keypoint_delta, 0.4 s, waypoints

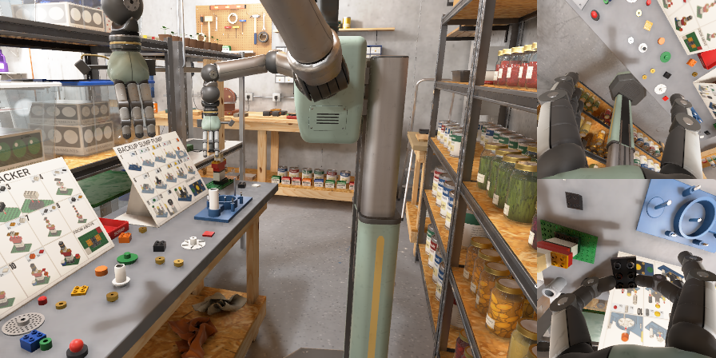R -231 310 1645, 1 100 -3, 7 -3 -100, 25, tips 0 -23 129, 23 78 145, 0 19 131, -23 78 145. L -281 105 833, 0 100 1, -47 0 88, 126, tips 0 76 145, 23 -74 147, 0 -74 147, -23 -74 147. Base. Camera 502, 0 25 97, 100 -1 0

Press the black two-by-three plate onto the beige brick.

R506503625508500487490502515t500509496i500500500m500487493r500500500 L500500500 B500500500
